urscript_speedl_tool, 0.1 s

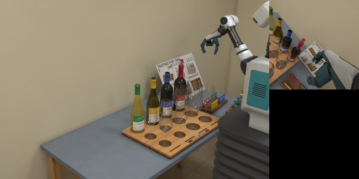R 470 583 1991, 0 100 0, -89 0 45, 53, tips 15 13 124, 24 81 126, 6 80 125, -10 40 66, -21 39 59. Base. Camera 989, 0 39 92, 100 0 0

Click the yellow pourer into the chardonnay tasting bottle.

speedl(in_tool([0.012, 0.008, -0.003, 0.01, -0.02, 0.00]), a=5)
rq_move(115)
set_thumb([0.000, 0.000, 0.000])
set_index([0.000, 0.000, 0.000])
set_middle([0.000, 0.000, 0.000])
set_ring([0.000, 0.000, 0.000])
set_little([0.000, 0.000, 0.000])
set_base([0.006, -0.092, -0.27])
